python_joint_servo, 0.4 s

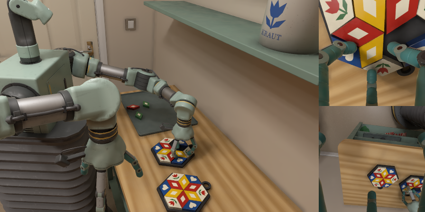R joints -16 119 27 121 -92 99 99, 355 -373 284, 0 0 -100, 0 100 0, 142, tips 0 -82 147, 71 41 147, -71 41 147. L joints 75 11 -80 69 -143 111 131, 576 37 39, 0 0 -100, -35 94 0, 55, tips 0 36 147, 31 -17 146, -31 -18 147. Torso joints 394. Base. Camera 468 -773 749, 0 86 -51, 100 2 4
right.servo_j([-0.282, 2.081, 0.468, 2.105, -1.611, 1.731, 1.734])
right.gripper.move(0.142)
right.move_thumb(0.000, -0.082, 0.147)
right.move_index(0.071, 0.041, 0.147)
right.move_middle(-0.071, 0.041, 0.147)
left.servo_j([1.307, 0.185, -1.388, 1.197, -2.495, 1.940, 2.281])
left.gripper.move(0.055)
left.move_thumb(0.000, 0.036, 0.147)
left.move_index(0.031, -0.017, 0.146)
left.move_middle(-0.031, -0.018, 0.147)
torso.move(0.394)
base.move(0.000, 0.000, 0.000)

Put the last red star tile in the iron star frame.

left.servo_j([1.331, 0.221, -1.394, 1.262, -2.479, 1.967, 2.261])
left.move_thumb(0.000, 0.036, 0.146)
left.move_index(0.030, -0.017, 0.147)
left.move_middle(-0.030, -0.017, 0.146)
